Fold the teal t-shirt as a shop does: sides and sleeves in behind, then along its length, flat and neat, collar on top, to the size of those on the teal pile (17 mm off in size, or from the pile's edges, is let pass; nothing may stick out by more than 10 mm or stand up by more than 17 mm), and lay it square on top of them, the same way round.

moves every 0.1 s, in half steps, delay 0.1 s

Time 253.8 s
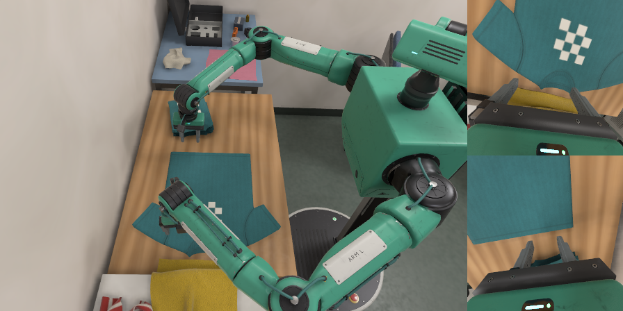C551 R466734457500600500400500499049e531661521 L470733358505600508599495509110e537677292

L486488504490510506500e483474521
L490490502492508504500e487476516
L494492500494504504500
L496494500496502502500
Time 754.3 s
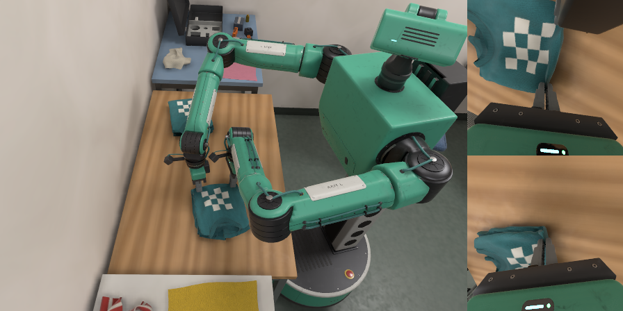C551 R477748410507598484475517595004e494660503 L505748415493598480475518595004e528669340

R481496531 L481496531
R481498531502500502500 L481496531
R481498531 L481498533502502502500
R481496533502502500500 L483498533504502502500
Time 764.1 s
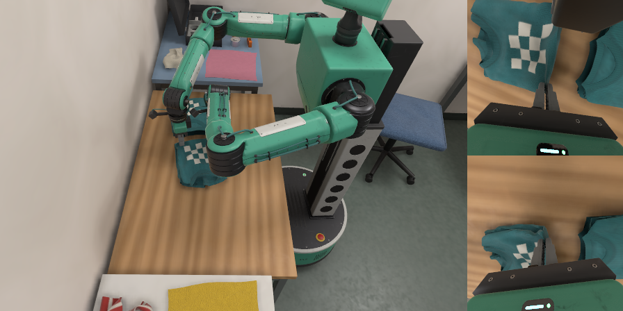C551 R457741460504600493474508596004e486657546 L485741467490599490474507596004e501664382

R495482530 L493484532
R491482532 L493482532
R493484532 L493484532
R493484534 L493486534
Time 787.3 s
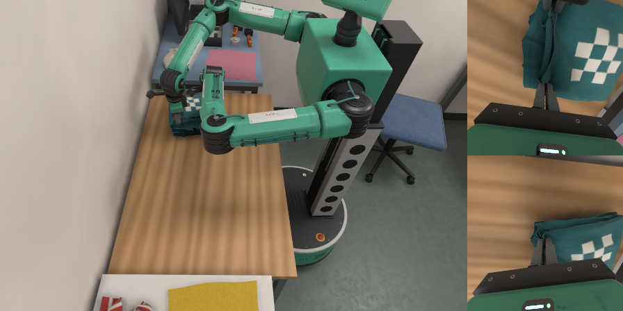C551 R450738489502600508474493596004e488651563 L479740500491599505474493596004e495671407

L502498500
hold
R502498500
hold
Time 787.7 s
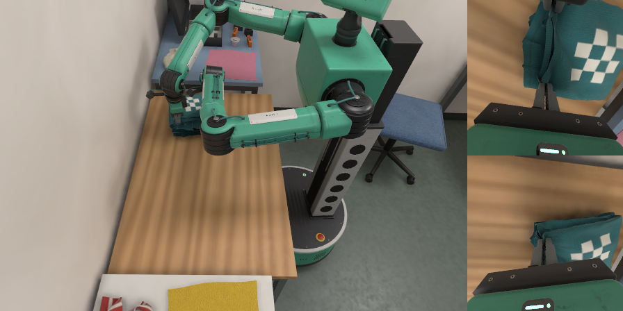C551 R450738489501600509474492596004e488650562 L479739500491599506474492596004e495671406

hold
hold
hold
L502498500502500500500
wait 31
R502498498502500502500 L502498498
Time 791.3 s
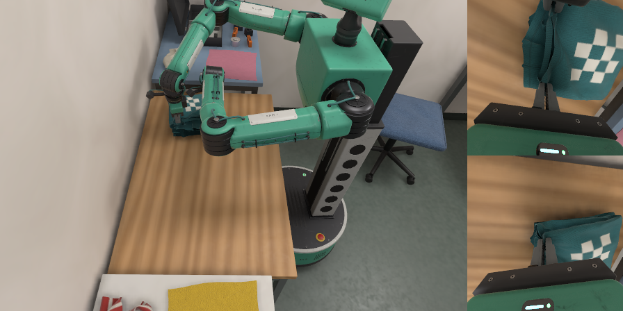C551 R450738489501600509474492596004e488650562 L479739500491599507474491596004e495671406

R500498498504500502500 L502498496504500502500
R500498496508500502500 L500498494506500502500
R498498494508500502500 L500498494508500502500
R498498492510500504500 L500498494510500502500
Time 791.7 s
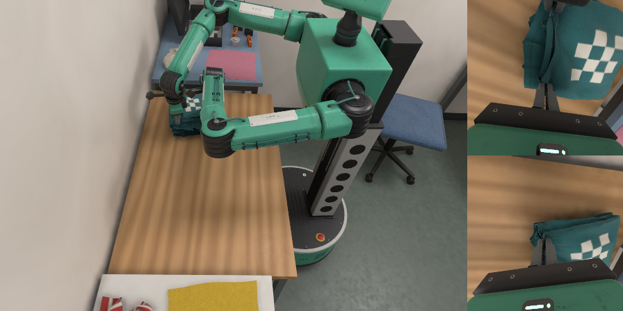C551 R449738489501599511474489596004e487650560 L479739499490599509474489596004e495671404

R498498494510500504500 L502498494510500504500
R500496494510500504500 L500498492510500504500
R498496494510500504500 L500496494510500502500
R498498494510500504500 L500496494510500502500
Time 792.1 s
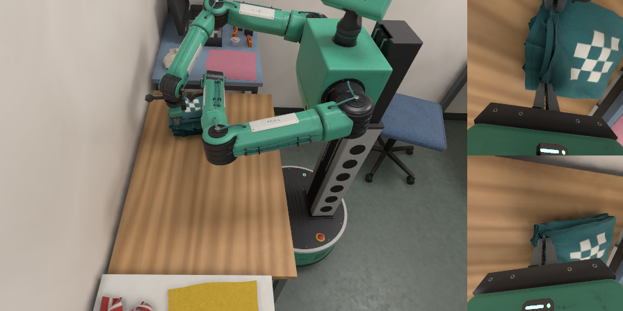C551 R449738487498598519474481595004e487649555 L478739498488598516475481595004e497673399

R498498494508500502500 L500496494510500502500
R500498494508500502500 L500498496508500502500
R500498498506500502500 L500498498506500502500
R502498500
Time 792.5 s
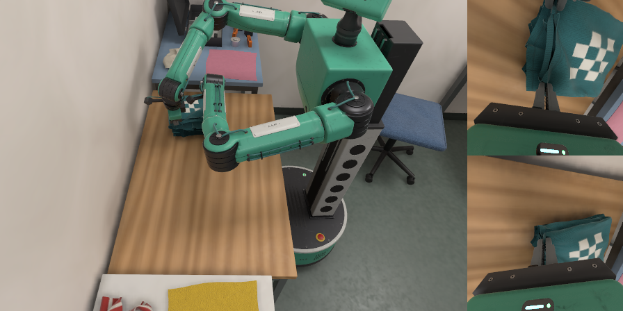C551 R448738486497597525475475593004e487649551 L478739497487597523475475593004e498675394

R502498500
hold
hold
hold
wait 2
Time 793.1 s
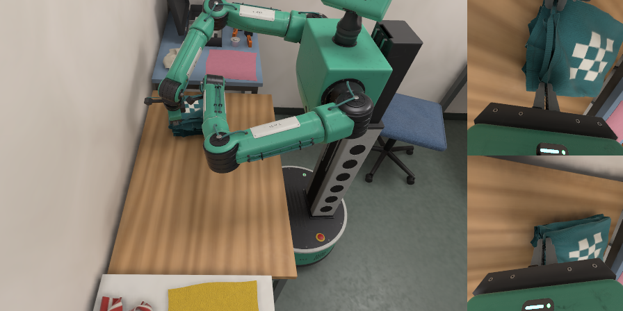C551 R448738486497597526475475593004e486649550 L478739497487596523475474593004e498675394

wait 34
R502500502504500502500 L504502502502500502500
R502504504506500502500 L504504502506500502500e504504492
R500506504508500502500 L502506504508500502500
R500506504506500502514 L500504504506500502514
R502502502504500502500
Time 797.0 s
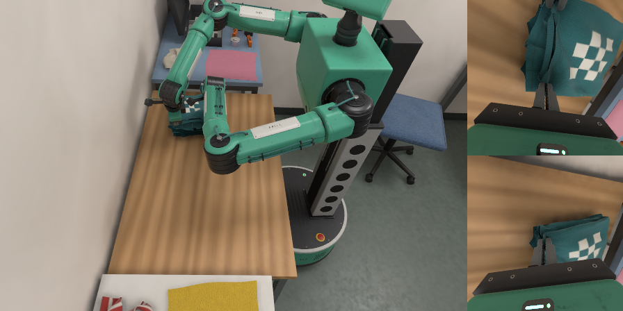C551 R448739486496596529475471592004e486649548 L478740497486595526475471592004e499676392

R502498502 L502500502502500500500
hold
hold
hold
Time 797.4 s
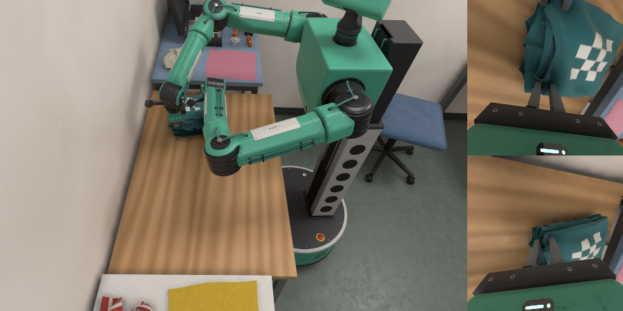C551 R448739487496595530475469592018e486649547 L478740498485595528475469592018e499677392

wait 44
R502498500 L502498498498500500500
R504498492492500498500 L504496492492500498500
R506496486484500497500 L506496486486500496500
R506496486482500495500 L507498482482500497500
R506498486482500495500 L507498482480500497500
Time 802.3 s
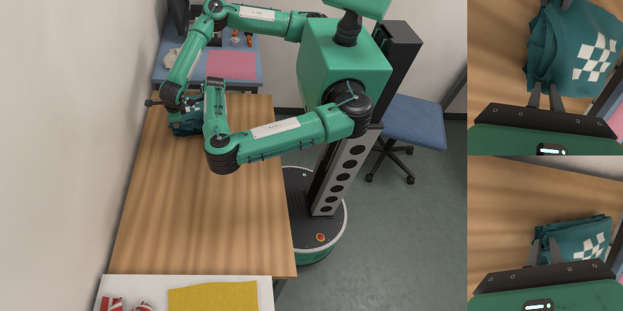C551 R448739485497597525475475593018e486649549 L478740496487596523475474593018e498675393

R506500486480500495497 L505500484480500495500
R506504488480500497509 L505502484480500495500
R506506492482500497500 L504504488482500497500
R504508494486500496500 L504506492486500496500
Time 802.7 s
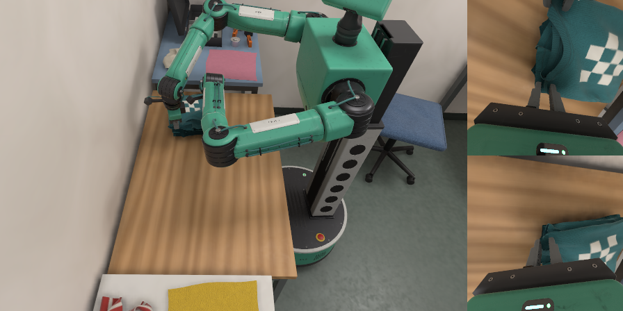C551 R449739482500599512474489596017e487652554 L479740492490599509474488596018e497672397

R502510498490500496500 L504510494488500496500
R502514498492500498500 L502514496492500498500
L502510498
R504502500498500500500 L502500498498500500500
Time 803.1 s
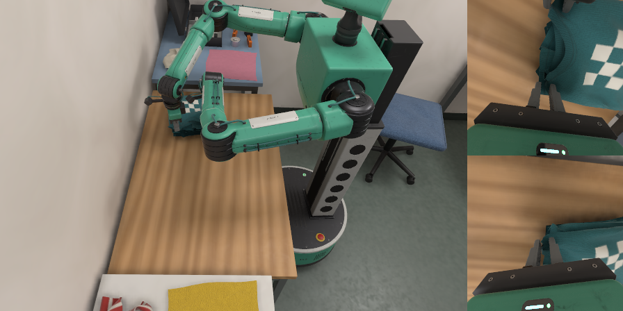C551 R449742481503600503474497597017e487655558 L480743491493600501474497597018e496671401

R504484500 L502480500
R502468500 L502462500e498478498
R502458500 L502454500e498474496
R504456498500500500507 L502454498502500500507e498472496
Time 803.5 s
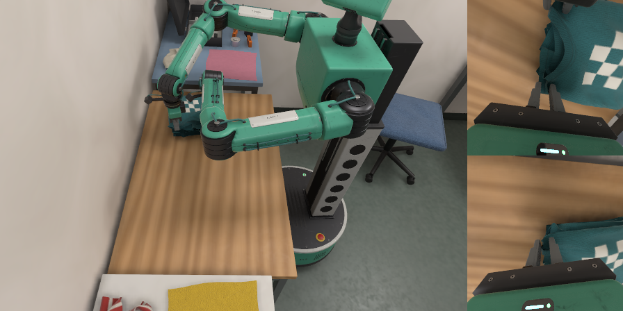C551 R449739481503600503474498597017e487653559 L480740491493600500474498597018e496670401

R504458494504500500500 L506458496504500500500e501480484
R504460490506500502505 L510458490506500502506
R505462480508500502500 L515462481506500502500
R509464474508500502505 L519466475506500502505
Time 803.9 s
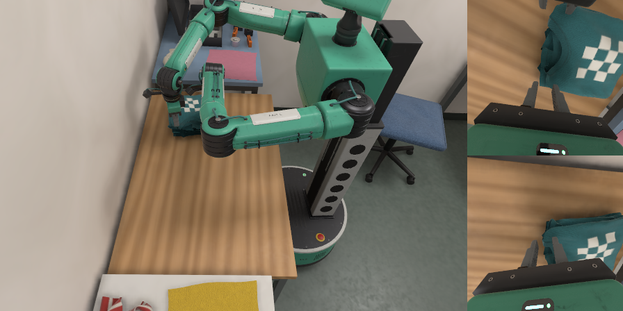C551 R449731480502600505474496597030e487649558 L480731490492600502474496597029e496664398

R509464468508500502500 L523466469508500502500
R511468468506500502500 L525470467508500502500
R509480476504500502500 L517482477
hold
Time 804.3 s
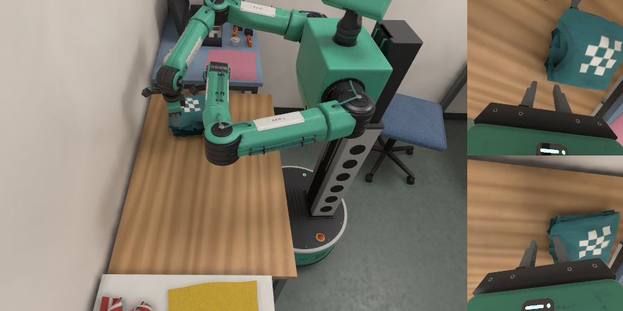C551 R451724474501599510474491596035e487644551 L484724484491599508474490596034e498662389

R500498502
hold
L502498502
hold
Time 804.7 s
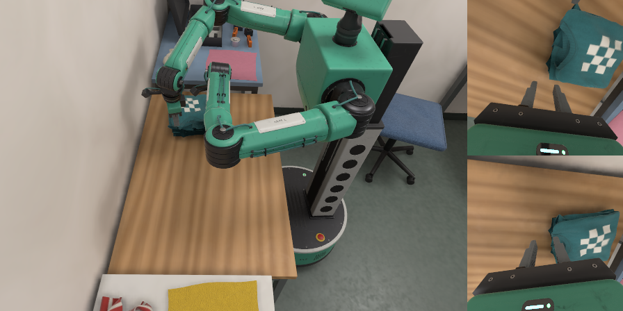C551 R451723473501599511474490596035e487644550 L485723483491599508474490596034e499662388

hold
R502496500 L502498502
hold
hold
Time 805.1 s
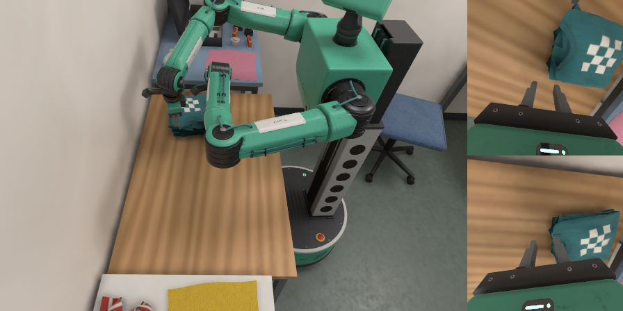C551 R451723473501599511474490596035e487644550 L485723484491599508474490596034e499662388

hold
R495500540498500498500 L469500531496500506500
R489504578496500496500 L434502562490498512500
R483508597494500494500 L423508579488498514500e475490599
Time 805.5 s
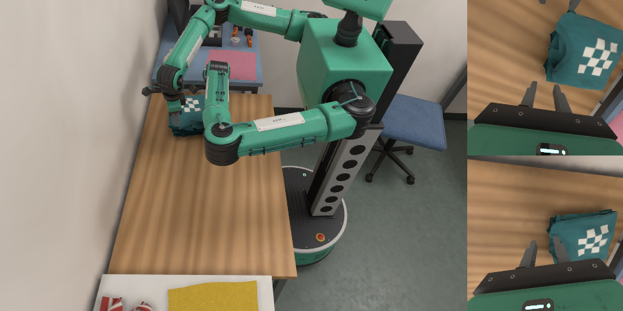C551 R450723478501599510474490596035e487644552 L481723487488599507475490596034e498662391

R487514585494500492500 L430512570488500514500e481490591
R492516564496500492500e508516550 L444516552490500514500
R496520550496500494500e505516538 L453518540491500516500
R495522536496500494500e505514528 L465522529491500516500
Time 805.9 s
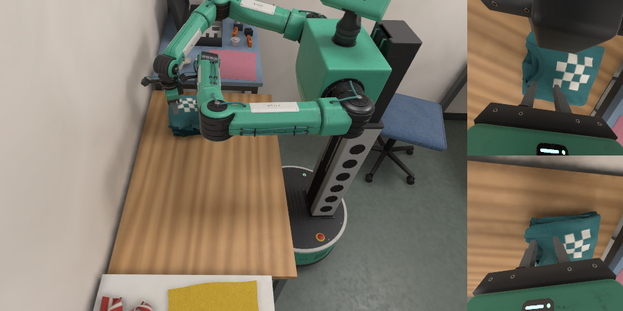C551 R447726494506600506474496596035e489647567 L467726500479598498474496597034e494660409

R499532524496500494500 L477530519490500514500
R498540512 L486540508494498510500
R502552504498500498500 L494552502496498506500
R502552498 L500554498
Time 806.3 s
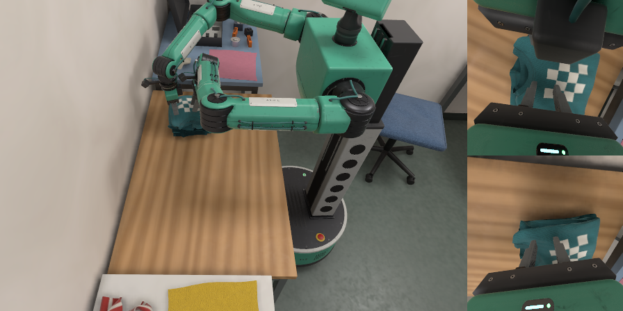C551 R446733499510599503474499596035e490650572 L462733504471596493474500597034e493661419

R502546498 L502546498
R502532498 L502532498
R504520498 L504520498
hold
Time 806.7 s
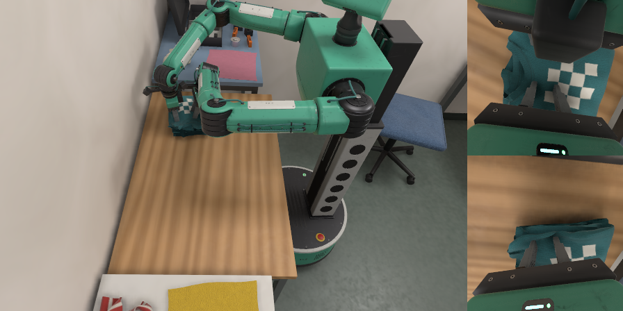C551 R446742499510599502474500597034e489656571 L462743504470595491474500596034e494667421

hold
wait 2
R502504500 L502504498
R502488500 L502488498
R502470500 L504470498
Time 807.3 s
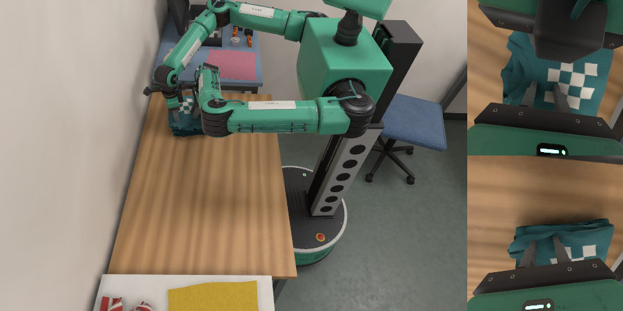C551 R447742499510599502474500596034e489656571 L462743504470595492474500596034e494668420

R502456498 L504458498
R508452500 L508452500e498472498
R528460507500500498500e507476516 L530460509502500496500e500478500
R547470516502500496500e509480528 L553470518504500490500e498490504
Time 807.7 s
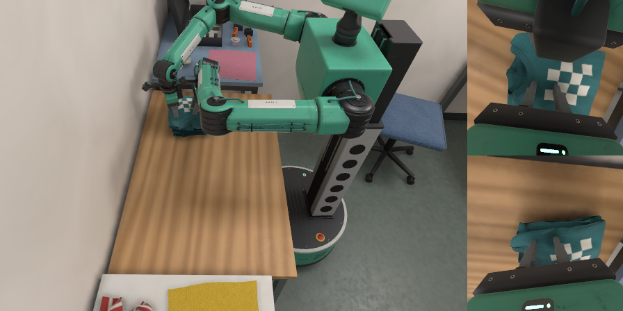C551 R447736499510599503474500596035e490652572 L462736504470595492474500596034e493664420

R547482516502502496500e509486526 L555482518504500486500
R534498511502500496500 L540498511502500486500
R516518505 L520518505502500490500
R506538500 L508540500
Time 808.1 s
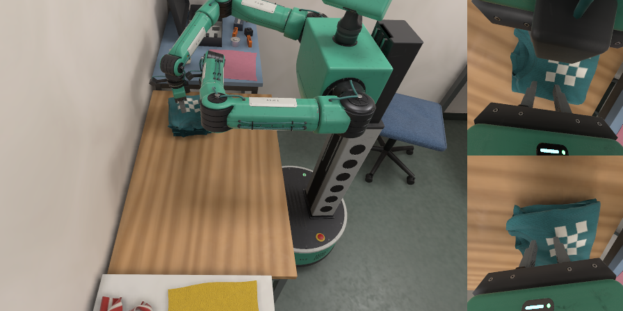C551 R455732502512599503474500597035e492649577 L472732508478597494474500597034e493663421

R502548498 L502548498
R502544498 L502542498
R504530500 L502530500
R504518500 L502518500
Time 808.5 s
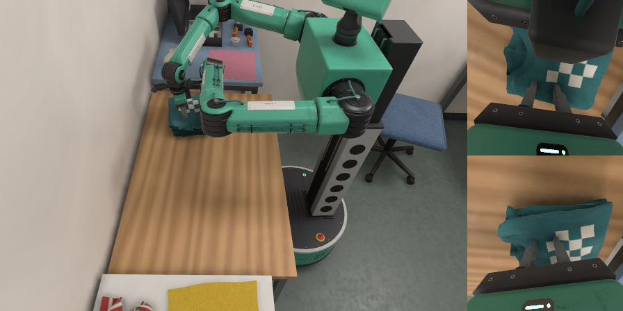C551 R455741502513599504474500597034e491654576 L472741508480598494474501597034e494668421

L502508498
R502504500 L502498498
R502478500 L502470498
R502450500 L500442500e496462500
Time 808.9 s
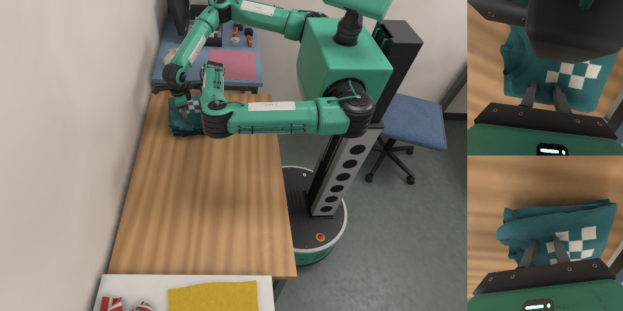C551 R455742502513599504474499596034e491654576 L473743508480598494474500597034e494670421

R494446510e506476512 L490444510500500504500e498464508
R483462525498500504500e507480516 L481464525498500508500
R464480547498500506500 L462482545498500510500
R450490566498502506500 L444490564496500510500
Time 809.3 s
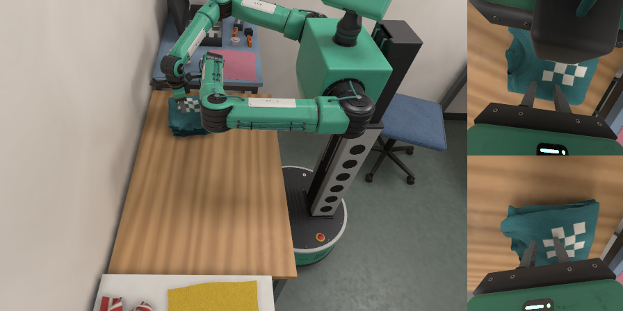C551 R454733504512599503474500596035e492650579 L470733510478597494474500597034e493664424

R446492570498500506500 L440490568496500512500
R454496560498500506500 L450496560498500512500
R473516535 L469514535
R490536512 L488536512500500506500e507520524
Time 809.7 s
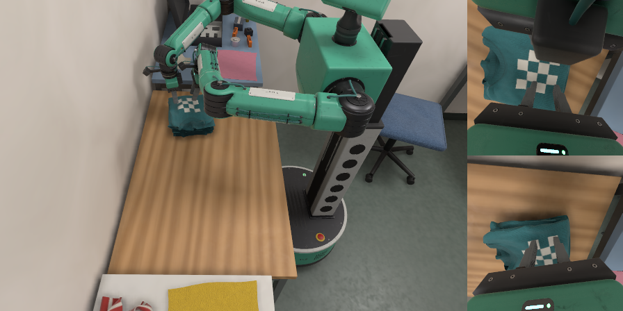C551 R443732518508600502474501597035e495650586 L459732523471595491474501596034e495664439

R500548498500500502500 L498546498e504522510
R500542498 L500542496
R502524500 L502524500
L504508500
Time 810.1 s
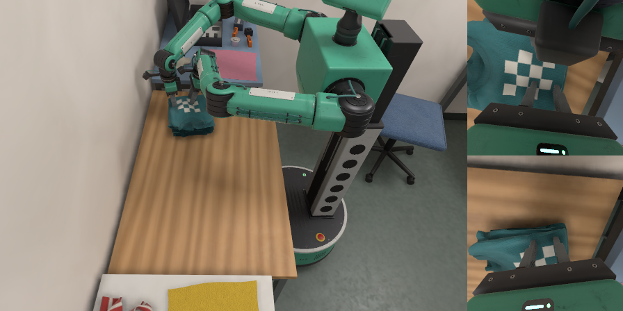C551 R441741519507600501474501597034e495654586 L457741525469595491474500596034e496668442

R504498498
hold
R502500498
hold
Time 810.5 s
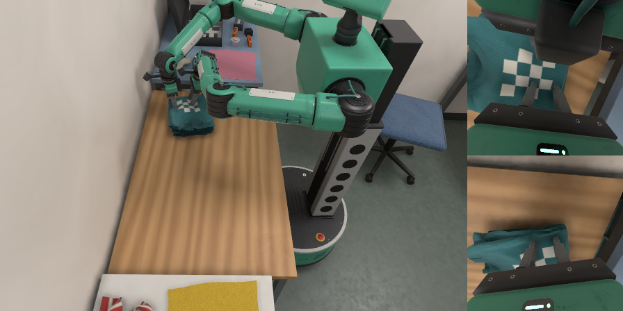C551 R441742520507600501474501597034e495655586 L457742525468594491474500596034e496668442

R502500498 L502500498
L500500496
hold
hold
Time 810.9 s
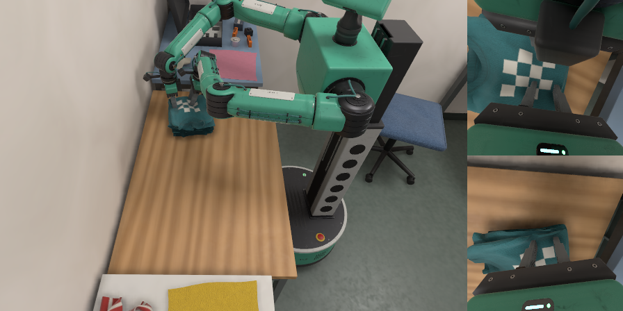C551 R441742520507600501474501597034e495655586 L457742525468594491474500596034e496669442

R502500498
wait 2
R502504498 L502504498
R502508498 L502510498
R502508498
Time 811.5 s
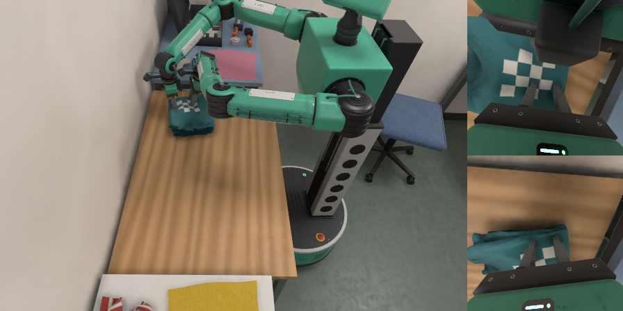C551 R441742519507600501474501597034e495655586 L457742525468594491474500596034e496669442

R502500498 L502500498
R502476498 L502478498
R502450500 L504452498
R510446502502500498500 L512446500502500496500
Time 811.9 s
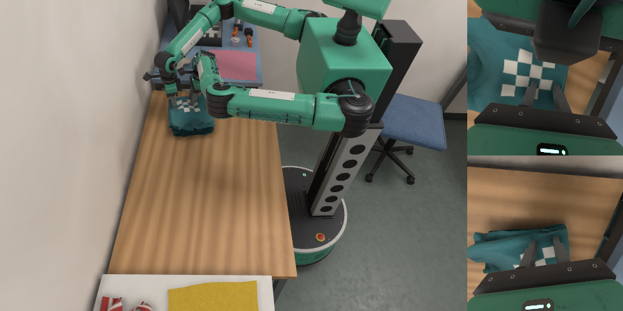C551 R441740519507600501474501597034e495655586 L457740525469594491474500596034e496669442

R524458505502500496500 L526458505502500492500e498480502
R540474511502500494500e509480516 L548474512504500488500e498490506
R551486516502500494500e513482522 L561486518504500486500e502502508
R538510511502500496500e504502512 L544510512504500490500e502518504
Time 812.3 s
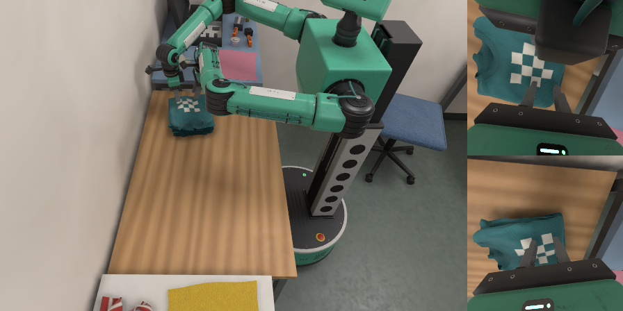C551 R447733521510599502474500597035e497650589 L464733527475597493474500597034e496664441

R518538503e496524498 L520538503e502528508
R504548498500500498500 L504548498
R502544498 L500544498
R502530498 L502530500
